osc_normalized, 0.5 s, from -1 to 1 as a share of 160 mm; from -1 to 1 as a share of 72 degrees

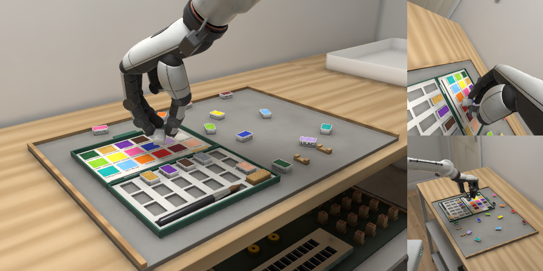R 461 413 78, 20 -7 -98, 60 79 7, 13, tips 21 50 176, 34 85 178, 9 82 177, -14 59 84, -30 58 76. Base. Camera -175 458 339, 90 -17 -41, -19 -98 -1

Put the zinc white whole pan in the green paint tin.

[-0.067, -0.215, -0.003, -0.009, -0.029, 0.189, 1.00, 0.000, 0.000, 0.000, 0.000, 0.000, 0.000, 0.000, 0.000, 0.000, 0.000, 0.000, 0.000, 0.000, 0.000, 0.000, 0.000, 0.000, 0.000]
